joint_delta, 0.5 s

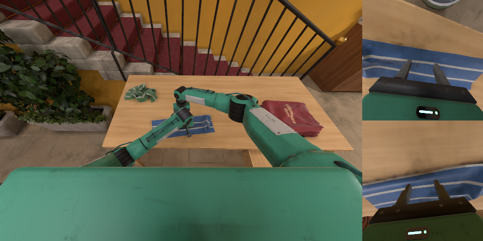R joints 64 3 -96 49 81 -76 -138, 630 -5 864, -17 -3 -98, 12 -99 1, 61. L joints 28 6 -54 87 19 -94 60, 523 -15 868, 14 1 -99, -12 99 0, 59. Torso joints 829. Base. Head 0 57. Camera 126 0 1606, 54 0 -84, 0 -100 0

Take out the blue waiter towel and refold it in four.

R485479484453508524477500 L491499495471488538497503 B500500500 E500500
